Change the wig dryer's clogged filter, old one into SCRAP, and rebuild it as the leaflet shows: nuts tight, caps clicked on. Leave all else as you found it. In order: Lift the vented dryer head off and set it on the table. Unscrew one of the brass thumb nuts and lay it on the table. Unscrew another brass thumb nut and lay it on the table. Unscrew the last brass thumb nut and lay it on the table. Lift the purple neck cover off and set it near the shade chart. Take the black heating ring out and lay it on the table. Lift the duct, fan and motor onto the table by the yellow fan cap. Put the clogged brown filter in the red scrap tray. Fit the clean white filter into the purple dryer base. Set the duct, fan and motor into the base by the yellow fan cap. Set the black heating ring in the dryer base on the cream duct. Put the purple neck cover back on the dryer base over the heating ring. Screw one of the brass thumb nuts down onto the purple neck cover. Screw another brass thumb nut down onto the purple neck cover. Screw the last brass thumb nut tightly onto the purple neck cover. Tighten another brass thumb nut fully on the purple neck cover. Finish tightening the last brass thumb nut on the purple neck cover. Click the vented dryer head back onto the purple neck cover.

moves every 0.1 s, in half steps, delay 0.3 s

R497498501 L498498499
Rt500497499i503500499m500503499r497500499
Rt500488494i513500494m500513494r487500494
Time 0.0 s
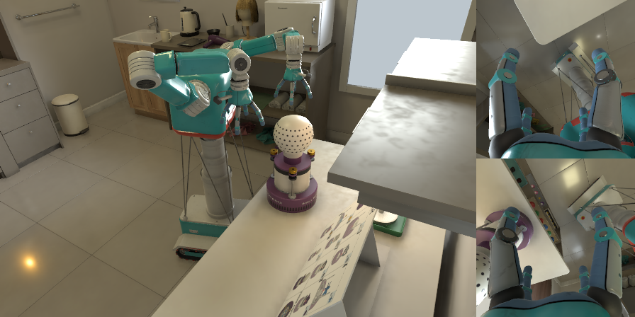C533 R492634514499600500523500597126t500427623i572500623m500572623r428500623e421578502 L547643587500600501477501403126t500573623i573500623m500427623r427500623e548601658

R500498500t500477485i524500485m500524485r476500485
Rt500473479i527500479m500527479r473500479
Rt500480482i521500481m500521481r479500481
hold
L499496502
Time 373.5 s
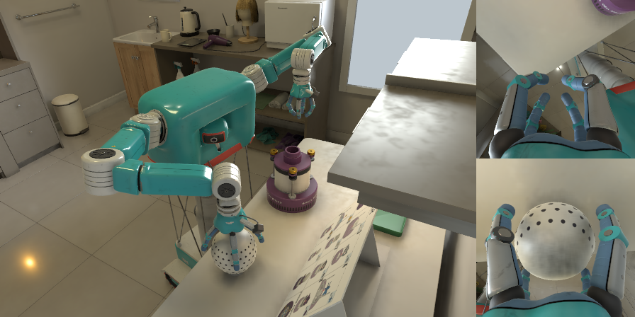C533 R483674409500600500401500487126t500422620i577500620m500578620r423500620e411609413 L549645548500600500465500407031t500522623i523500623m500478623r478500623e576593615

hold
R500496500
hold
Rt500507503i497500502m500496502r502500502
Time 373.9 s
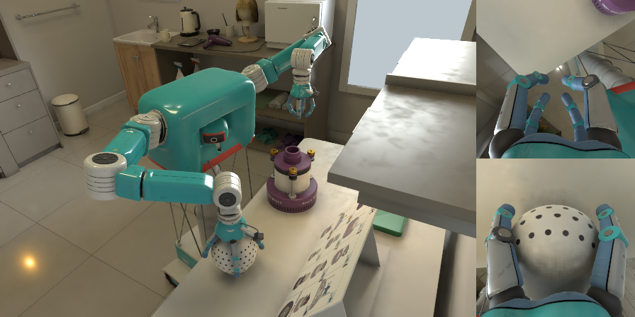C533 R483678409500600500401500486126t500422620i577500620m500578620r423500620e411611413 L549645548500600500465500406031t500522623i523500623m500478623r478500623e576593615

R501496503i496500503m500495503r503500503
R502494505i496500503r504500503
Ri494500502m500496502r508500502
Ri493500501m500495501r508500501
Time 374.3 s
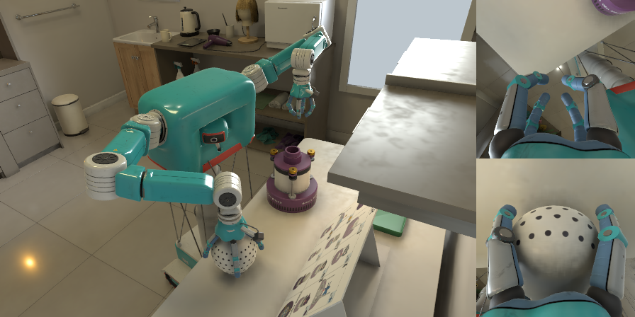C533 R483678409500600500401500486126t500427623i576500622m500575622r423500621e412611413 L549645548500600500465500406031t500522623i523500623m500478623r478500623e576593615

Ri499500500m500495500
Rt500501500m500501500r504500500
Rt500504500r504500500
Rr504500500
Rt500504500r499500500
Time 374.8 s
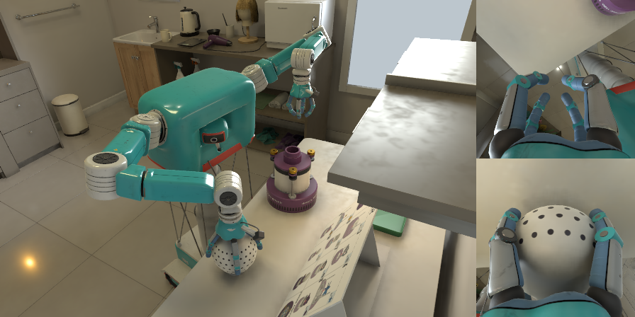C533 R483677410500600500401500486126t500431624i572500623m500572623r434500624e412611413 L549645548500600500465500407031t500522623i523500623m500478623r478500623e576593615

Rt500503500
Rt500503500
Rt500514503i474500506m500474506r526500503
Rt500532501i447500502m500446502r552500496
Rt500547495i429500489m500428490r568500482
Rt500547495i434500489m500435490
R500494500i436499490m500437491
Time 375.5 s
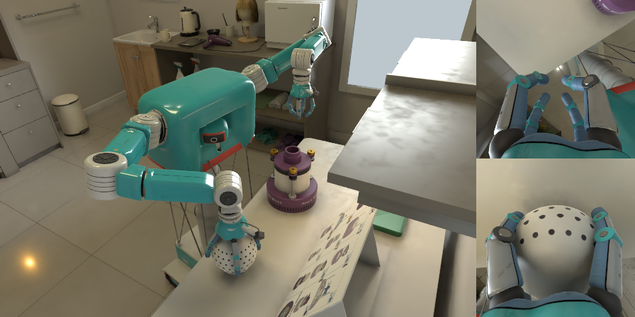C533 R483677410500600500401500486117t500436624i567500625m500567625r437500624e412611413 L549645548500600500465500407031t500522623i523500623m500478623r478500623e576593615

R501476503t500545495i437499490m499438490r566499482
R503454508t500546495i437499490m499438490r566499482
R516438526i437498490m499438490r566499482
R530428549i437498490m499438491r566498482
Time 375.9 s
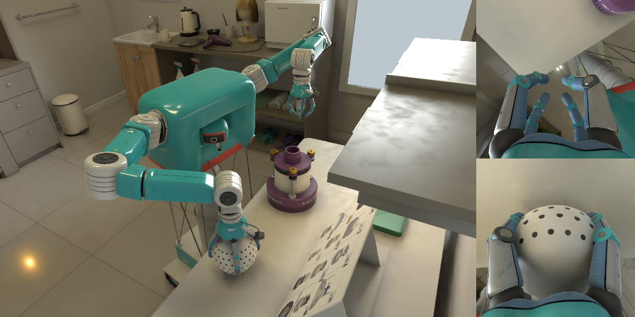C533 R483677410500600500401500487112t500437624i563500625m500563625r438500624e412610413 L549645547500600500465500407031t500522623i523500623m500478623r478500623e576593615

R544422569i437498490m498438491r567498482e546462510
R554422582i437497490m498438491r567498482e555458513
R556422587i437497490m498438491r567497482 L499498502
R556422587i437496490m498438491r567497482
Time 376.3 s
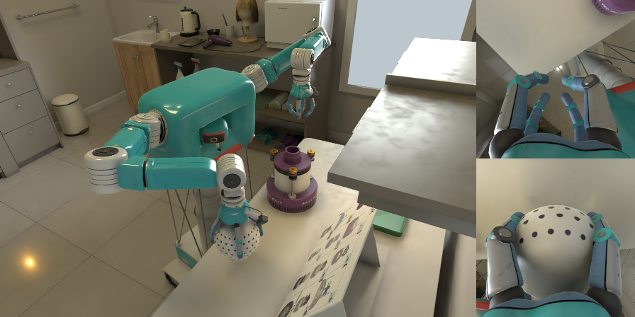C533 R488664417500600500401500487113t500437624i563500625m500563625r438500624e417604414 L549645547500600500465500406031t500522623i523500623m500478623r478500623e576593615

R558418587500498500500i437496490m497438491r567497482
R558420587i437496490m497438491r567496482
R558420587i438495490m497438491r567496482
R556424587i438495490m497439491r567496481
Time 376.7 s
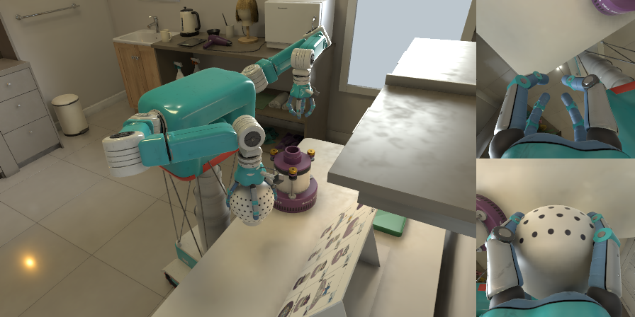C533 R500647435500600500401500487113t500437624i563500625m500563625r438500624e432596419 L549645547500600500465500407031t500522623i523500623m500478623r478500623e576593615

R558428592i438495490m497439491r567495481
R561436595i438494490m496439491r567495481
R564454599503500499500i438494490m496440491r567495481e575470571
R565470601i438494491m496440492r567495481
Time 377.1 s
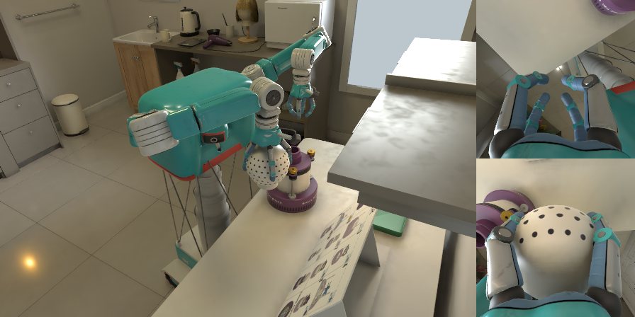C533 R513631454500600499401500486113t500437624i563500625m500563625r438500624e449587429 L549645547500600500465500406031t500522623i523500623m500478623r478500623e576593615

R557484589i439494491m496440492r567495481
R545492572i439494491m496441492r567495481
R528508543i439493491m496441492r567494481
R513520522i439493491m496441493r567494481
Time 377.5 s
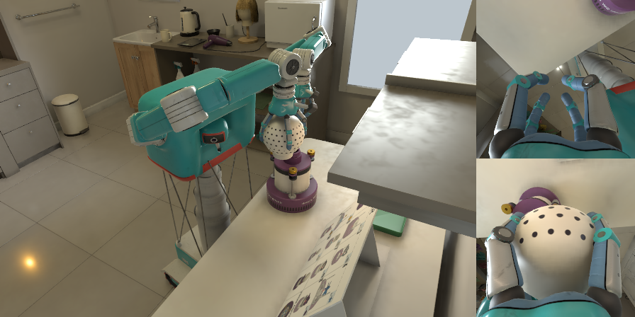C533 R527623475500600500401500486113t500437624i563500625m500563625r438500624e464583445 L549645548500600500465500407031t500522623i523500623m500478623r478500623e576593615

R503516508500500500500i439493491m495441493r567494481
Ri440493491m495442493r567494481
Ri440493491m495442493r567494481
Rt500547495i440492492m495442494r567494481
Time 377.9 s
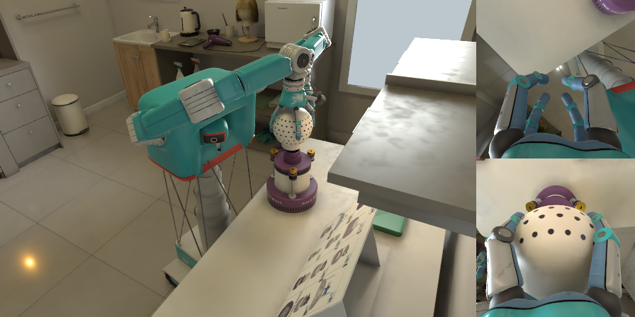C533 R532626484500600500401500486113t500437624i563500625m500563625r438500624e469584450 L549645547500600500465500407031t500522623i523500623m500478623r478500623e576593615

Ri440492492m495443494r567493481
Ri440492492m495443494r568493481
R500498500i441492492m495443494r568493481
R501500498i441492492m494444494r568493481
R501502498i441491492m494444494r568493481
R500504496i441491492m494444494r568493480
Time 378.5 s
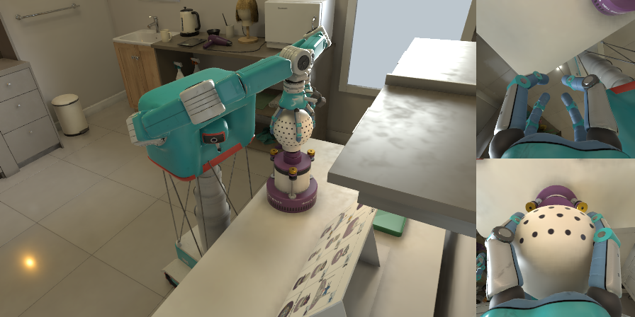C533 R532626484500600500401500486113t500437624i563500625m500563625r438500624e469584450 L549645548500600500465500406031t500522623i523500623m500478623r478500623e576593615

R499504497i441491493m494445495r568493481
R498504499i442491493m494445495r568492481
R499506502i442490493m494445495r568492481
R500506500i442490493m494446495r568492480
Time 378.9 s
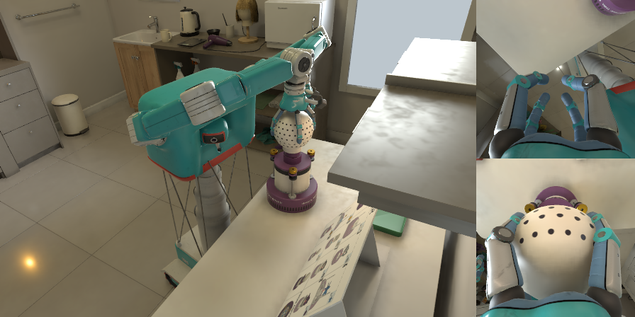C533 R533627483500600500401500486113t500437624i563500625m500563625r438500624e469585449 L549645548500600500465500406031t500522623i523500623m500478623r478500623e576593615

R499504502i442490493m494446495r568492480
R497504501i442490493m493446495r568492480
Ri443490493m493447496r568492480
Ri443489493m493447496r568491480
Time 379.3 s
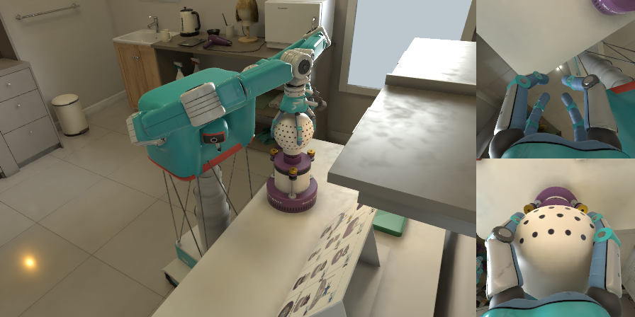C533 R533628483500600500401500486113t500437624i563500625m500563625r438500624e469585449 L549645548500600500465500406031t500522623i523500623m500478623r478500623e576593615

Ri443489493m493447496r568491480
R500502500t499548495i443489493m493448496r568491480
R500500500i443489493m493448496r568491480
R502498501i444489493m493448496r568491480
Ri444488494m493448497r568491480
R502500501i444488494m492449497r568491480
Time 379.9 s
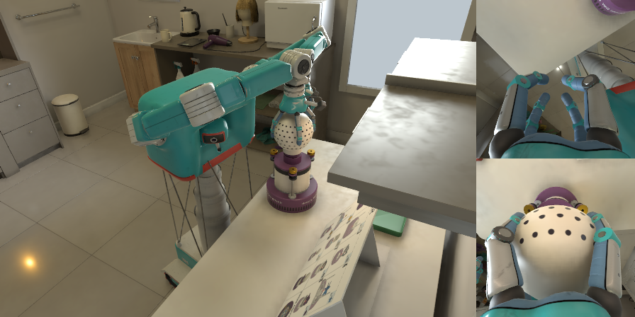C533 R533628483500600500401500486113t500437624i563500625m500563625r438500624e469585449 L549645548500600500465500406031t500522623i523500623m500478623r478500623e576593615

R500502500t499548495i444488494m492449497r568491480
R500504500t499548495i444488494m492449497r568490480
Rt499548495i445488494m492450497r568490480
Rt499548495i445488494m492450497r568490480
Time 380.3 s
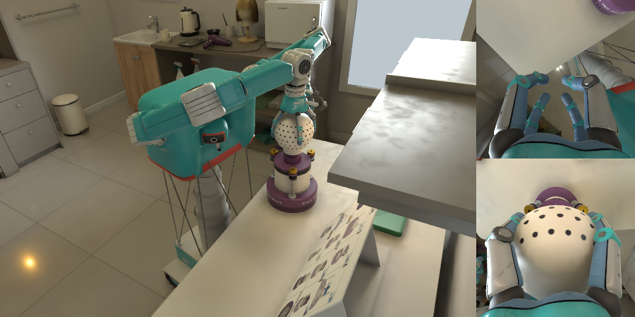C533 R533628483500600500401500486113t500437624i563500625m500563625r438500624e470586449 L549645548500600500465500407031t500522623i523500623m500478623r478500623e576593615

Rt499548495i445487494m492450497r568490480
Ri445487494m492451497r568490479
R500502500i445487494m492451497r568490479
R500500500i446487494m491451497r568490479
R502498501t499548495i446487495m491452498r568489480
Rt499548494i446486494m491452498r568489479
R502500501t499548494i446486494m491452498r568489479
R500502500t499548494i446486494m491452498r568489479
R500504500t499548494i446486494m491453498r568489479
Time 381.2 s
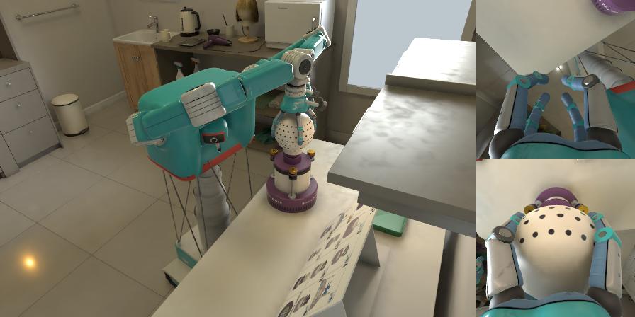C533 R533628483500600500401500486113t500437624i564500625m500563625r438500624e470586450 L549645548500600500465500407031t500522623i523500623m500478623r478500623e576593615

Ri447486494m491453498r568489479
Rt499548495i447486495m491453499r568489480
Rt499548495i447486495m490453499r568489480
Rt499548494i447486495m490453498r568489479
Rt499548494i447486495m490453498r568489479
Rt499548494i447486495m490453498r568489479
Rt499548494i447486495m490453498r568489479
R500500500t499548494i447486495m490453498r568489479
Rt499548494i448486495m490453498r568489479
R498498499t499548494i448486495m490453498r568489479
R497498501t499548494i448486495m490453498r568489479
Rt499548494i448486495m489453498r568489479
R499496504t499548494i448485495m489454498r568489479
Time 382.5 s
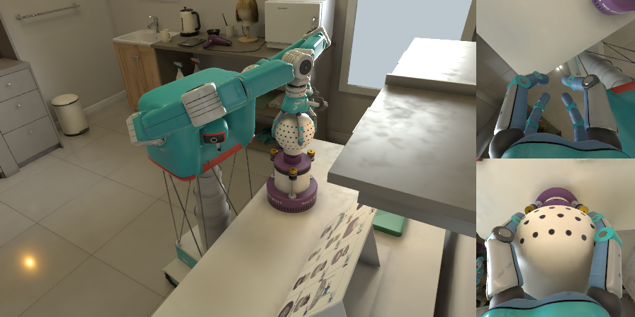C533 R533628483500600500401500486113t500437624i564500624m500564625r438500624e470586449 L549645548500600500465500407031t500522623i523500623m500478623r478500623e576593615

Rt499548494i448485495m489454498r568489479
R499500504t499548494i448485495m489454498r568489479
R499502502t499548495i448485496m489454499r568489480
R499504502t499548495i448485496m489454499r568489480
Rt499548495i448485496m489454499r568489480
Rt499548495i448485496m489454499r568489480
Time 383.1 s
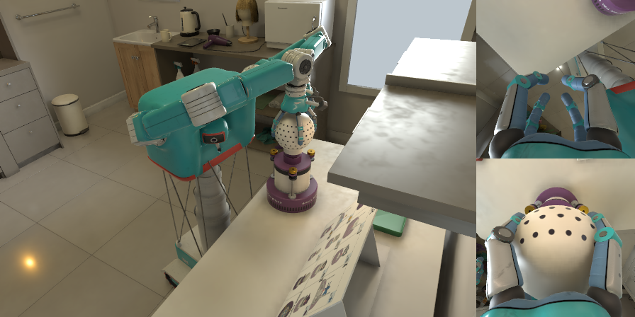C533 R533628483500600500401500486113t500437624i564500624m500564625r438500624e470586450 L549645548500600500465500407031t500522623i523500623m500478623r478500623e576593615

R503500499t499548495i449485496m489454499r568489480
R504500500t499548494i449485496m488454498r568489479
R502500501t499548494i449485496m488454498r568489479
R498498499t499548494i449485496m488454498r568489479
R497498497t499548494i449485496m488454498r568489479
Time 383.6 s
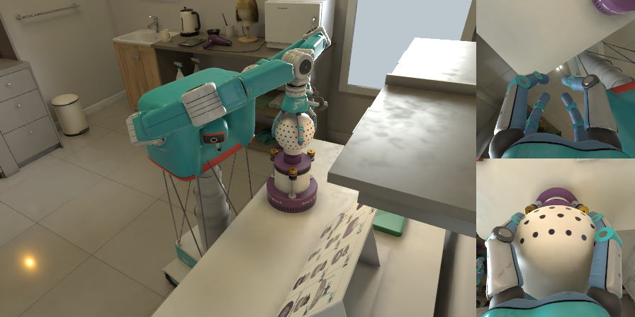C533 R534628483500600500401500486113t500437624i564500624m500564625r438500624e470586450 L549645548500600500465500407031t500522623i523500623m500478623r478500623e576593615

R496496499t499548494i449485496m488454498r568489479
R493496495t499548494i449485496m488454498r568489479
Rt499548494i449485496m488454498r568489479
R496500499t499548494i450485496m488455498r568489479
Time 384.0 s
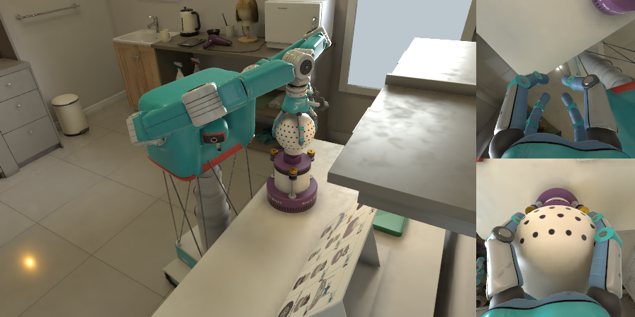C533 R534628483500600500401500486113t500437624i564500624m500564624r438500624e470586450 L549645548500600500465500407031t500522623i523500623m500478623r478500623e576593615

R496504499t499548494i450485496m488455498r568489479
R496506499t499548494i450485496m487455498r568489479
Rt499548495i450485497m488455499r568489480
R498506499t499548495i450485497m488455499r568489480
